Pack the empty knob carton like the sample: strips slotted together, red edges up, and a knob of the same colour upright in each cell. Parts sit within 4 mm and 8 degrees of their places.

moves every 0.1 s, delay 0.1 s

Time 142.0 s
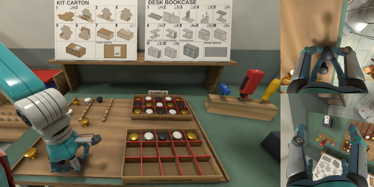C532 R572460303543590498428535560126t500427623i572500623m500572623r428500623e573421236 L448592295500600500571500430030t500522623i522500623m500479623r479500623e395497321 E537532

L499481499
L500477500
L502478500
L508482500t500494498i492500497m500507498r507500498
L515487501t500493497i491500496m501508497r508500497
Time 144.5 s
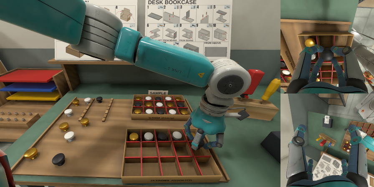C532 R572460303543590498428535560126t500427623i572500623m500572623r428500623e572421236 L545580306500600500571500430029t500521623i522500623m500479623r479500623e476506319 E537532

L503503500m501508496
hold
L499500499m501508497
Lm501508497
hold
Lm501508497
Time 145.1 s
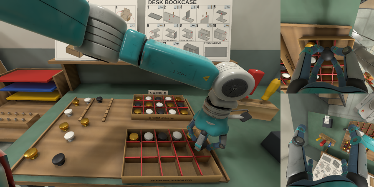C532 R572460303543590498428535560126t500427623i572500623m500572623r428500623e572421236 L547581306500600500571500430029t500521623i522500623m500479623r479500623e478507317 E537532

L500500500m501508497
L500506501m501508497
L500513501m501508497
L500516501m501508497
L500514500m501508497
L500509499m501508497
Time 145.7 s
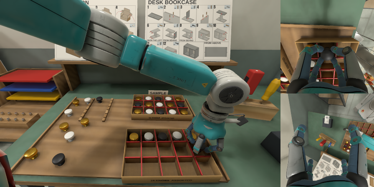C532 R572460303543590498428535560126t500427623i572500623m500572623r428500623e572421236 L547586307500600500571500430029t500521623i522500623m500479623r479500623e479509315 E537532

L500504499t500495498i493500497m501506498r506500498
L499499499t500498499i497500499m500502499r502500499
Lt500501500i501500500m500499500r499500500
L499497500t500502500i502500500m500498500r498500500
Lt500502500i502500500m500498500r498500500
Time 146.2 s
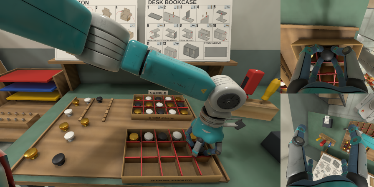C532 R572460303543590498428535560126t500427623i572500623m500572623r428500623e572421236 L547589307500600500571500430031t500522624i522500623m500478623r478500623e480510313 E537532

hold
L500498499
L500497499
L500491499
L498484500
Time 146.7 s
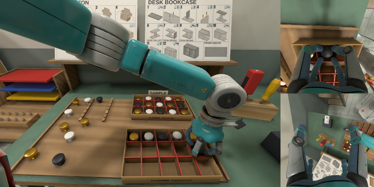C532 R572460303543590498428535560126t500427623i572500623m500572623r428500623e573421236 L547589307500600500571500430035t500524624i524500623m500476623r476500623e480510313 E537532

L493484502
L486488504r499500500
L476492507
L466496510t500501500i501500500m500499500
L456498513
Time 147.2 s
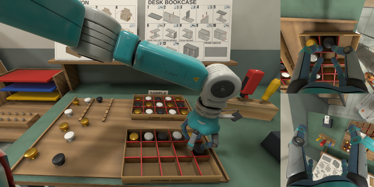C532 R572460303543590498428535560126t500427623i572500623m500572623r428500623e572421236 L541583309500600500571500430035t500524624i524500623m500476623r476500623e473507320 E537532

L451498514r499500500
L448499515m500499500
L448499516t500501500i501500500m500499500r499500500
L448499516
L448500515m500499500r499500500
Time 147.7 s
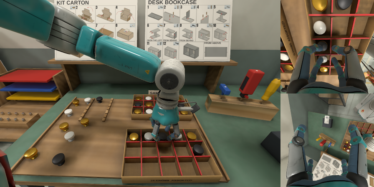C532 R572460303543590498428535560126t500427623i572500623m500572623r428500623e573421236 L515582316500600500571500430037t500525624i525500624m500475623r475500623e448504330 E537532

L448500515
L448499516t500501500i501500500m500499500r499500500
L448499516
L448499515i501500500m500499500r499500500
L448499515
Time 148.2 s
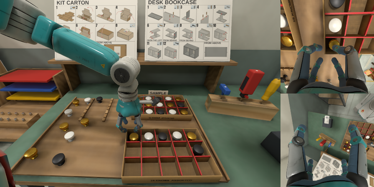C532 R572460303543590498428535560126t500427623i572500623m500572623r428500623e573421236 L486583325500600500571500430039t500527624i526500624m500474623r474500623e422497332 E537532

L448499516t500501500i501500500m500499500r499500500
L448499516
L448499515i501500500m500499500r499500500
L449499515501500500500
L451500515
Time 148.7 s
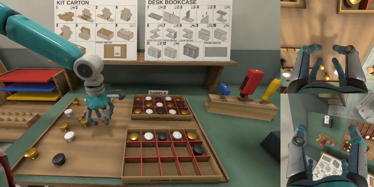C532 R572460303543590498428535560126t500427623i572500623m500572623r428500623e573421236 L458583333500600500571500430042t500528624i527500624m500473623r473500623e400486327 E537532

L458501513
L468502510
L480504506
L490505502
L495504500
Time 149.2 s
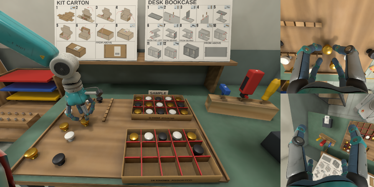C532 R572460303543590498428535560126t500427623i572500623m500572623r428500623e573421236 L438584340500600500571500430042t500528624i528500624m500472623r472500623e390479322 E537532

L499503500
hold
L500499499
hold
hold
L499506498t500499500i499500500m500502500r502500500
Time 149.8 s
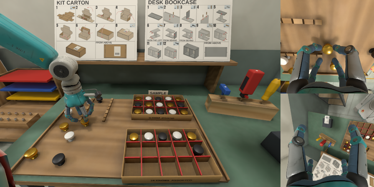C532 R572460303543590498428535560126t500427623i572500623m500572623r428500623e573421236 L437586340500600500571500430042t500528624i528500624m500472623r472500623e390480322 E537532

L498513498
L498514498
L498511499
L499506499
hold
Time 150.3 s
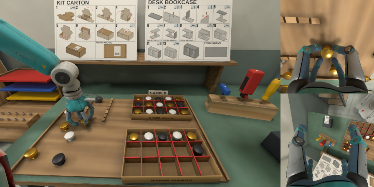C532 R572460303543590498428535560126t500427623i572500623m500572623r428500623e573421236 L436592339500600500571500430039t500527624i527500624m500474623r474500623e391484322 E537532

hold
Lt500495500i495500500m500504500r505500500
Lt500494500i494500500m500505500
Lt500494500i494500500m500505500r506500500
Lt500499499i499500499m500505500r506500500
L500499500m500501500r506500500
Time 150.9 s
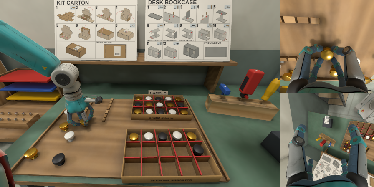C532 R572460303543590498428535560126t500427623i572500623m500572623r428500623e573421236 L436592339500600500571500430031t500522624i523500624m500478623r478500624e391485322 E537532

Lt500495498i493500497m500505498r505500498
Lt500491497i489500496m500508496r507500496
Lt500493498i490500497m500506497r505500497
hold
hold
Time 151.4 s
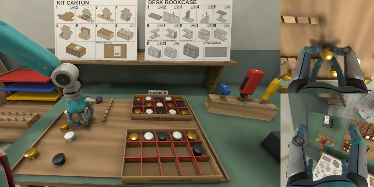C532 R572460303543590498428535560126t500427623i572500623m500572623r428500623e573421236 L436592339500600500571500430029t500521623i523500623m500479623r480500623e392485322 E537532

L500489499m500507498
L500480499
L500477500r506500497
L501478499t500494498i491500497m501507497r507500497
L507482497t500493498i490500497m501508497r508500497
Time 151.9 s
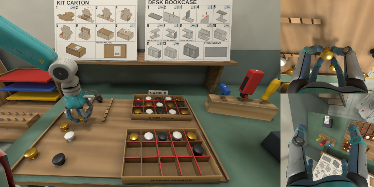C532 R572460303543590498428535560126t500427623i572500623m500572623r428500623e573421236 L437587339500600500571500430029t500521623i523500623m500479623r480500623e390480321 E537532

L515487494i489500496m501509496
L524492491m501509496
L531495488m501509496
L539497486m501508497r508500496e521515512
L546497483e527518514
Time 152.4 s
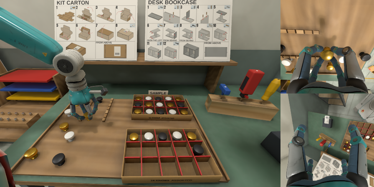C532 R572460303543590498428535560126t500427623i572500623m500572623r428500623e573421236 L446580336500600500571500430029t500521624i523500624m500479623r480500623e393480323 E537532

L550497482
L551497482
L550498481
L550498482
L551497482
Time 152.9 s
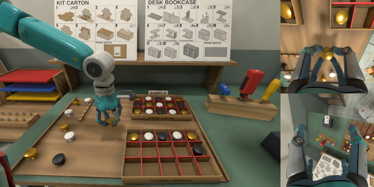C532 R572460303543590498428535560126t500427623i572500623m500572623r428500623e573421236 L473580327500600500571500430029t500521624i523500624m500479623r480500623e410492330 E537532

L550497481m501508497
L550497481499500500500m501508497r508501497
L550497482t500492497m501508497
L550497482m501508497
L550498481m501508497r508501497
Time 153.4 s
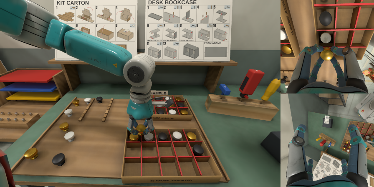C532 R572460303543590498428535560126t500427623i572500623m500572623r428500623e573421236 L501579317500600500571500430029t500521624i523500624m500479623r480500623e435502332 E537532

L548498481m501508497r508501497
L546497482m502508497r508501497
L540498485m502508497r508501497
L532500488m502508497r508501497
L520502492m502508497r508501497
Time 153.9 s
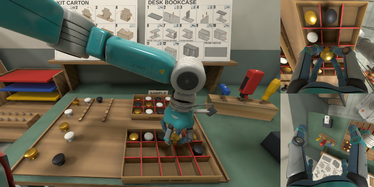C532 R572460303543590498428535560126t500427623i572500623m500572623r428500623e572421236 L527579308500600500571500430029t500521624i523500624m500479623r480500623e460507326 E537532

L510504495m502508497r508501497
L504503498m502508497r508501497
L501501499m502508497r508501497
L499500500i489501496m502508497
Li489501496m502508497r507501497
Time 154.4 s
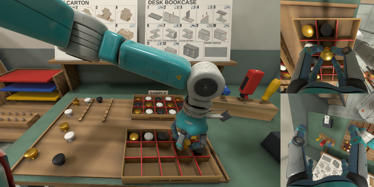C532 R572460303543590498428535560126t500427623i572500623m500572623r428500623e573421236 L534581306500600500571500430029t500521624i523500624m500479623r480500623e466508323 E537532

Li489501496m502508497r507501497
Li490501496m502508497r507501497
L500500499i490501496m502508497r507501497
L500506499i490501496m502508497r507501497
L499514499i490501496m502508497r507501497
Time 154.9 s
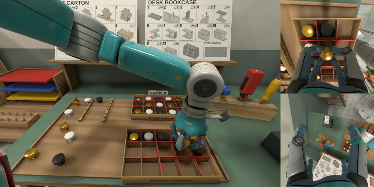C532 R572460303543590498428535560126t500427623i572500623m500572623r428500623e573421236 L534582306500600500571500430029t500521624i523500624m500479623r480500623e466508323 E537532

L499516499i490501496m502508497r507501497
L499514499i490501496m502508497r507501497
L500509499i490501496m502508497r507501497
L500504499t500494498i492501497m501506498r505501498
L499499500t500498499i497500499m501502499r502500499
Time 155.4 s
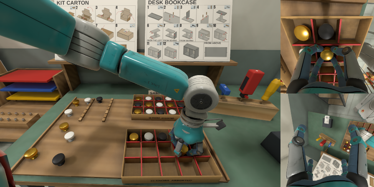C532 R572460303543590498428535560126t500427623i572500623m500572623r428500623e573421236 L533590306500600500571500430029t500521624i523500624m500479623r480500623e467512320 E537532

L499497500t500501500i501500500m500499500r499500500
Lt500502500i502500500m500498500r498500500
Lt500502500i502500500m500498500r498500500
Lr498500500
Lt500502500
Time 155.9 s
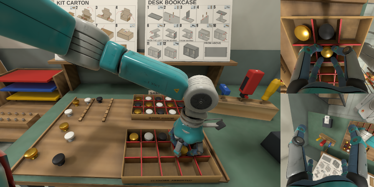C532 R572460303543590498428535560126t500427623i572500623m500572623r428500623e573421236 L533590306500600500571500430034t500524624i525500624m500477623r478500623e467512320 E537532

Lt500501500i499500500
Lt500500499
hold
hold
hold
L499491499i500500499
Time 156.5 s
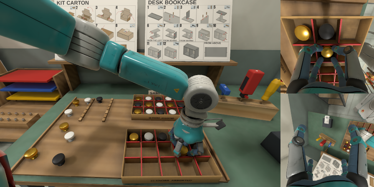C532 R572460303543590498428535560126t500427623i572500623m500572623r428500623e573421236 L533589306500600500571500430035t500524623i524500624m500476623r476500623e467512320 E537532

L499484499
L495483500
L489487501r499500500
L480491503
L471495504t500501500i501500500m500499500
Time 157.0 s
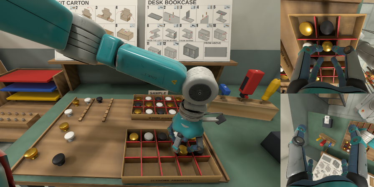C532 R572460303543590498428535560126t500427623i572500623m500572623r428500623e572421236 L531584306500600500571500430035t500524623i524500623m500476623r476500623e464509323 E537532

L461497505r499500500
L453499506r499500500
L450499506m500499500
L449499507t500501500i501500500m500499500r499500500
L450499507
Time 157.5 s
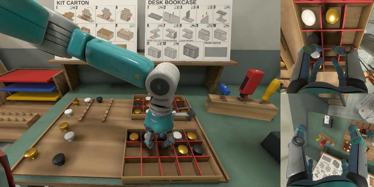C532 R572460303543590498428535560126t500427623i572500623m500572623r428500623e573421236 L509583309500600500571500430037t500525623i525500623m500475623r475500623e444507329 E537532

L450499507t500501500i501500500m500499500r499500500
L449499507i501500500
L449500507t500501500i501500500m500499500r499500500
L449500507m500499500
L449499506t500501500i501500500m500499500r499500500
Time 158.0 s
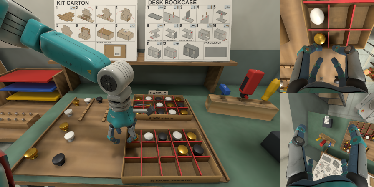C532 R572460303543590498428535560126t500427623i572500623m500572623r428500623e573421236 L482583313500600500571500430039t500526623i526500623m500474623r474500623e418500330 E537532

L450499507m500499500
L450499507t500501500i501500500m500499500r499500500
L449499507501500500500i501500500m500499500r499500500e466472488
L449499507t500501500i501500500m500499500r499500500
L452499506i501500500r499500500
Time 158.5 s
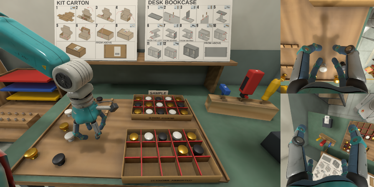C532 R572460303543590498428535560126t500427623i572500623m500572623r428500623e573421236 L454583317500600500571500430041t500528623i527500623m500473623r473500623e396486325 E537532

L455500506
L462501505
L471502504
L483504503
L492506501
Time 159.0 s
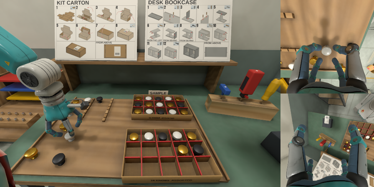C532 R572460303543590498428535560126t500427623i572500623m500572623r428500623e573421236 L432583320500600500571500430043t500528623i528500623m500472623r472500623e385475318 E537532

L497505500
hold
L500500499
hold
hold
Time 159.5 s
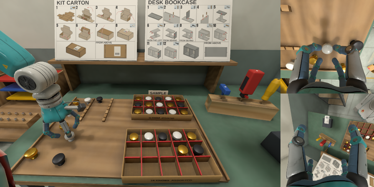C532 R572460303543590498428535560126t500427623i572500623m500572623r428500623e573421236 L430586320500600500571500430043t500528623i528500623m500472623r472500623e385476317 E537532

hold
L500506499t500498499i497500499m500504499r504500499
L499513499t500494498i492500497m500509497r509500497
L499515500t500499500i498500500m500503499r503500499
L500511500t500496499i495500499m500506498r506500498
L500506499t500502502i503500502m500496502r496500502
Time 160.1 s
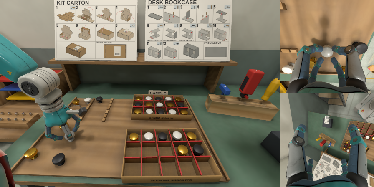C532 R572460303543590498428535560126t500427623i572500623m500572623r428500623e573421236 L430590320500600500571500430033t500525622i523500621m500478622r477500622e385480318 E537532

L499501499t500501501
hold
Lt500496500i497500500m500503500r503500500
Lt500495500i495500500m500505500r505500500
Lt500495500r506500500
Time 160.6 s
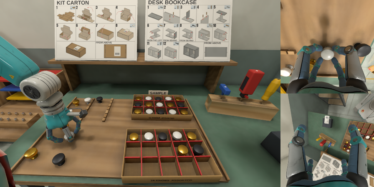C532 R572460303543590498428535560126t500427623i572500623m500572623r428500623e573421236 L430592320500600500571500430037t500525623i525500623m500475623r475500623e386481318 E537532

L500499500t500499500i498500500m500505500r505500500
Lt500498499i498500499m500502499r502500499
Lt500495498i492500497m500507497r507500497
Lt500494498i491500497m500507497
Li493500498m500506498r506500498
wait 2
L500490499
L500481499
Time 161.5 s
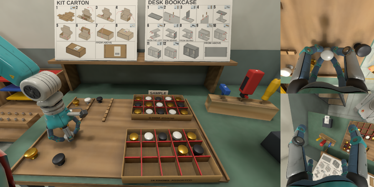C532 R572460303543590498428535560126t500427623i572500623m500572623r428500623e573421236 L430592320500600500571500430029t500522623i522500623m500479623r479500623e386481318 E537532

L500477500i493500497m500507497r506500497
L501478499
L508482498r507500497
L516487497
L525492495
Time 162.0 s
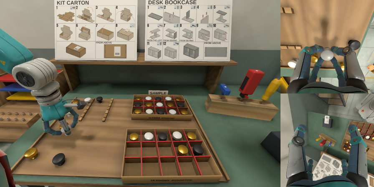C532 R572460303543590498428535560126t500427623i572500623m500572623r428500623e573421236 L431582320500600500571500430029t500522623i522500623m500479623r479500623e384474317 E537532

L533495494
L543497493e524521517
L549498492
L552498491
L552497490
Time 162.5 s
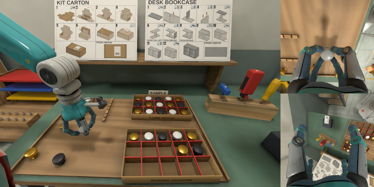C532 R572460303543590498428535560126t500427623i572500623m500572623r428500623e573421236 L451580317500600500571500430029t500522623i522500623m500479623r479500623e394483324 E537532

L553497491
L553497491
L553497490
L552498490
L552498491
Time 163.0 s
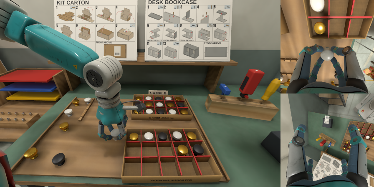C532 R572460303543590498428535560126t500427623i572500623m500572623r428500623e573421236 L480579312500600501571501430029t500522623i522500623m500479623r479500623e417498331 E537532

L552497491
L552497491
L549498491499500499500
L542499492
L533499493
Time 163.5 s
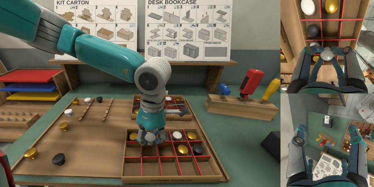C532 R572460303543590498428535560126t500427623i572500623m500572623r428500623e572421236 L509579308500600500571500430029t500522623i522500623m500479623r479500623e443506330 E537532

L521501496
L511504498
L504504499
L500502499
hold
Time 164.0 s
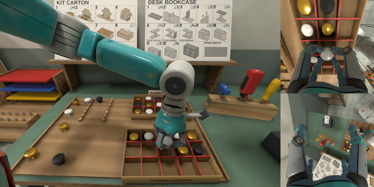C532 R572460303543590498428535560126t500427623i572500623m500572623r428500623e572421236 L520581306500600500571500430029t500522623i522500623m500479623r479500623e453508327 E537532

hold
hold
L499507499
L499515498
L499517498
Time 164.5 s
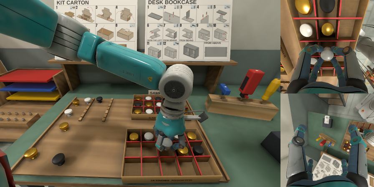C532 R572460303543590498428535560126t500427623i572500623m500572623r428500623e572421236 L519584306501600500571500430029t500522623i522500623m500479623r479500623e453509327 E537532

L499514499
L500509499
L500504500i494501498m501505498r505501498
Lt500498499i498500499m500502499r502500499
L499497499t500501500i501500500m500499500r499500500
